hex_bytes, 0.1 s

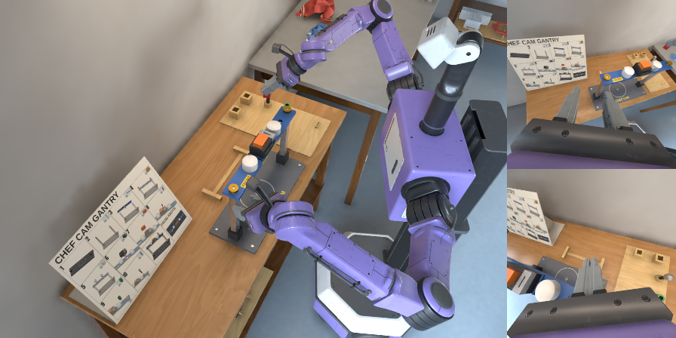R 52 956 1114, -69 73 -2, -3 0 100, 1. L -8 863 584, -47 64 61, 80 0 61, 42. Camera 1269, 1 78 63, 100 -1 0

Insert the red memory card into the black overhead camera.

8687037A778780288DFFF8008008008008008008C5
